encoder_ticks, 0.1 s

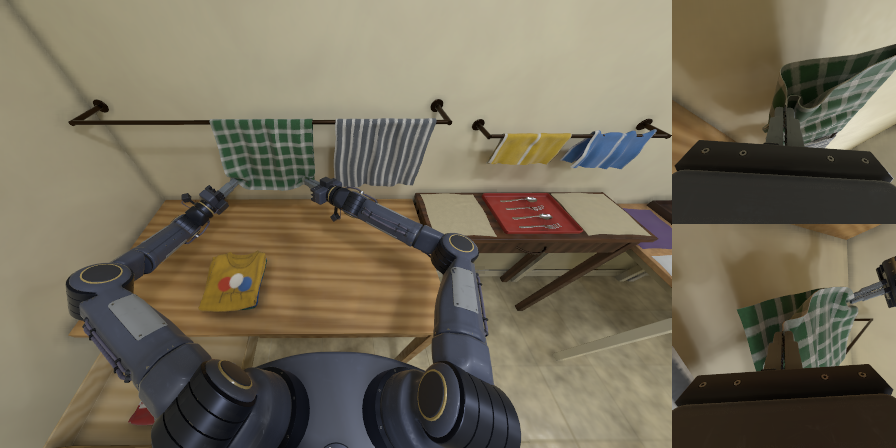R joints 20 90 74 72 -136 10 -133, 718 103 1070, 67 73 -13, -71 69 13, 2. L joints 53 70 46 58 61 51 -62, 718 382 1067, 82 -54 18, -31 -16 94, 2. Torso joints 586. Base. Head 0 49. Camera 53 2 1597, 66 0 -75, 0 -100 0
2275,3070,2885,2871,504,2158,531,2,2656,2842,2568,2706,2747,2625,1340,2,586,0,0,2048,2048,2603

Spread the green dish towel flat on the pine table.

2232,2911,2727,2902,691,2097,590,0,2695,2761,2574,2811,2767,2571,1353,0,586,0,0,2048,2047,2603
